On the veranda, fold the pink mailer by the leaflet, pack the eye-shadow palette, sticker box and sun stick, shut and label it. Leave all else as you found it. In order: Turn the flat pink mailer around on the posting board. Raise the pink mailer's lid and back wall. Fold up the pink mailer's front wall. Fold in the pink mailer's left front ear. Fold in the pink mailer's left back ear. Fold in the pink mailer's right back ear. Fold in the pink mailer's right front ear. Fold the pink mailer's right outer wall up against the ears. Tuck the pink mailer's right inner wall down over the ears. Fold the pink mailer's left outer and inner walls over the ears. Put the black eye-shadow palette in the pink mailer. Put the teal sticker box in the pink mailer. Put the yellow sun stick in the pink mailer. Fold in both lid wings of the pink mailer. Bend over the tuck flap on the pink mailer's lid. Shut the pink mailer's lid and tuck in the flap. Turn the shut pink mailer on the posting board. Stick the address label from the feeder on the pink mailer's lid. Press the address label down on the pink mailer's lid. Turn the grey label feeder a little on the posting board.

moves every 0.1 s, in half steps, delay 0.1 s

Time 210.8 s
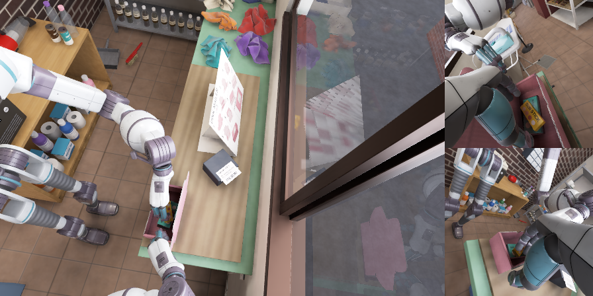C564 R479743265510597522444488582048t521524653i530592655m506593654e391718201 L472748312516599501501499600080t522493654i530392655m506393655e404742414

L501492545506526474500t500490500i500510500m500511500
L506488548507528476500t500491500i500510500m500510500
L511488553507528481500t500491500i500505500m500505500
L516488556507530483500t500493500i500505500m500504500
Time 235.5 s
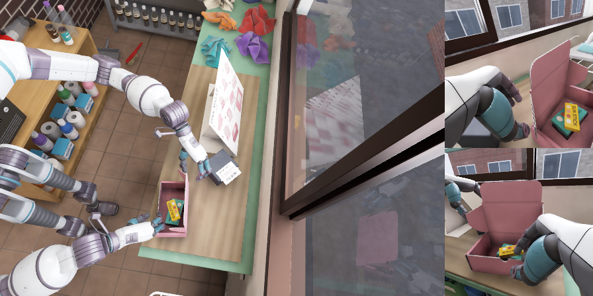C564 R461757296520579558598483490021t521535653i530580655m507573651e324756223 L497745340495591458413517547050t521477654i530407654m506407654e394728447

Rm497529509 L505506499
Rm497527509
Rm497526508
L507506500
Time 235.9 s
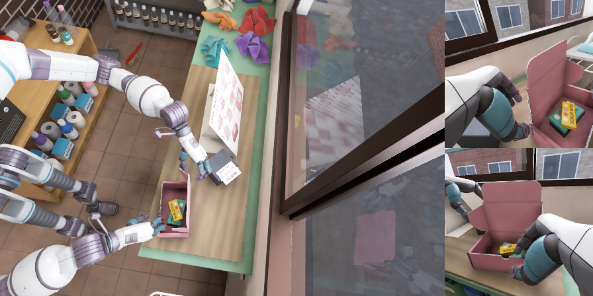C564 R461757295521579558598482490026t521536653i530581655m506583655e324756223 L497746340495591458413517547050t521477654i530407654m506407654e394728447

Rm496521506 L507508500
Rm496514505
Rm497506503 Lt500501499
Rm501493500
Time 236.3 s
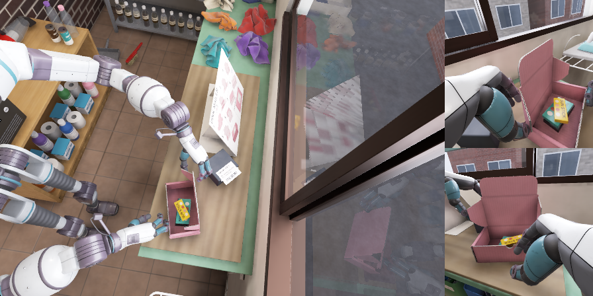C564 R462760295519579558598483490036t521536653i530581655m503603661e323756223 L498747340494591458413516547050t521477654i530407654m506407654e394728447

Rm502487498
Rm502483495 L497504501
R497500498t500499500i500501500m502488495 L502504501500498500500m500499500
R497486498t500498500m501494496 L508502507499488502500
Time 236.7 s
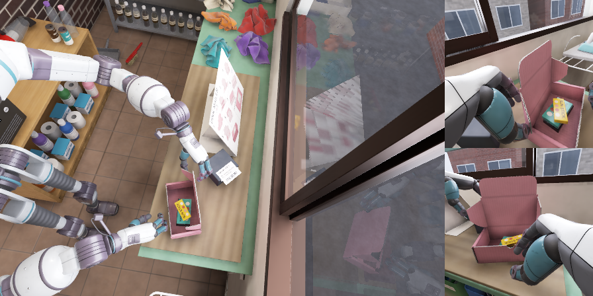C564 R461759295519579558598484490027t521535653i530581655m505584656e324756223 L498746340495591458413517547050t521477653i530407654m506407654e394728447

R497472498 L512502512501478503500
R506468497500496500500 L513500513501474503500
R518478492499490502500 L513500513501474503500
R538488487499484502500 L509502508499484502500
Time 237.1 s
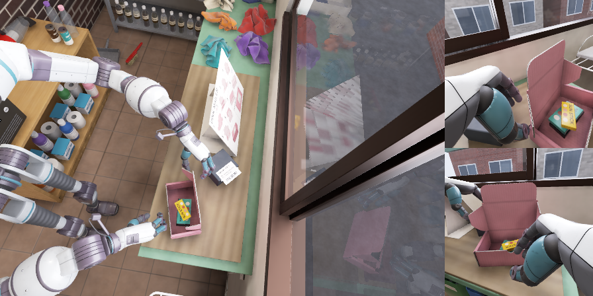C564 R463754295517579558598484493028t521534653i530581655m506583655e328754220 L501745342500591458406515532051t521477653i530407654m506406654e392731445

R550496486500480500500 L505504503500494500500
R556500484498478499500 L502504501
R553502485498480499500
R535512488500488500500
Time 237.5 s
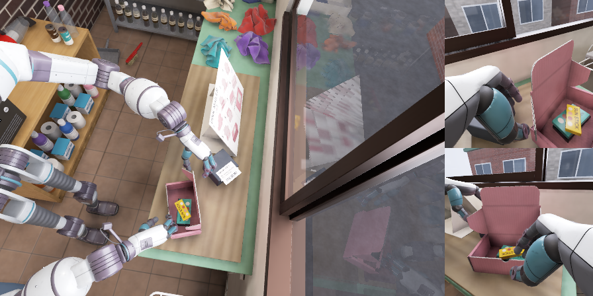C564 R472753292509580559598484506028t521534653i530581655m506583655e339750213 L502746342501591458406515529051t521477653i530407654m506406654e392731445

R512522495
R500518500
hold
R500502500
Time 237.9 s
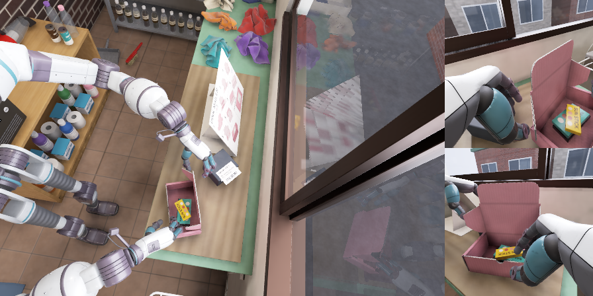C564 R475756291507580560598484510028t521534653i530581655m506583655e344748210 L502745343502591458406515529051t521477653i530407654m506406654e392731445

hold
hold
hold
R497502501 L497500501
L495498501
